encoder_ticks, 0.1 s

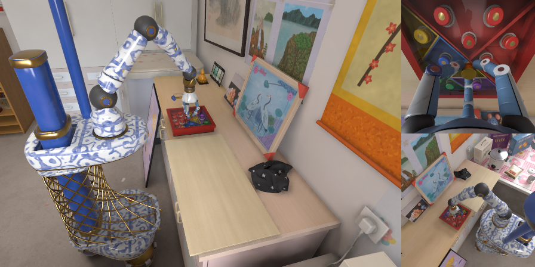R joints -16 34 7 108 -7 38 -32, 476 166 62, 1 0 -100, 49 87 0, 21, tips 0 -17 146, 16 10 146, -17 11 147. Torso joints 525. Base. Camera 223 -967 723, 23 79 -56, 97 -25 4
1861,2433,2127,3279,1966,2478,1679,21,0,-17,146,16,10,146,-17,11,147,525,0,0,2048

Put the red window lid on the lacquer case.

1861,2433,2128,3280,1966,2477,1679,42,0,-32,146,28,17,146,-28,17,147,525,0,0,2048
